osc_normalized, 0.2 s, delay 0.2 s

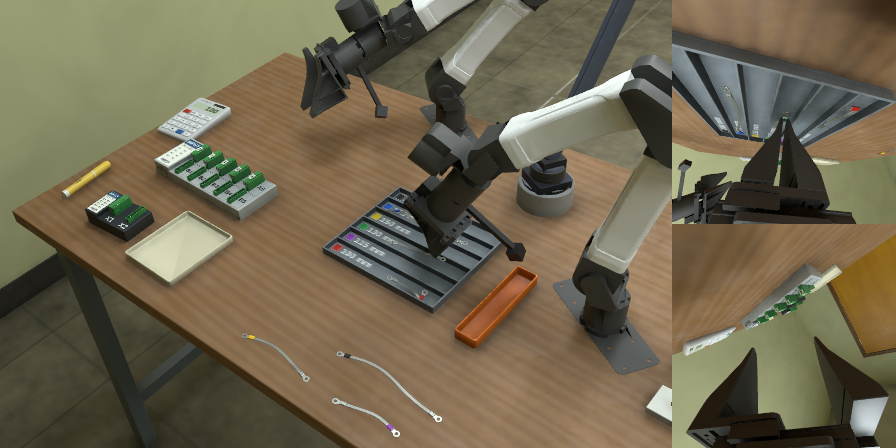R 358 -304 114, 92 14 -37, -2 95 31, 75. L 251 97 36, 30 -43 -85, 82 57 0, 5. Camera 610 959 878, -17 -75 -64, -96 28 -8

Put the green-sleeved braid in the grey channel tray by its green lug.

[0.000, 0.000, 0.000, 0.000, 0.000, 0.000, -1.00, -0.002, 0.004, -0.041, 0.000, 0.000, 0.000, 1.00]
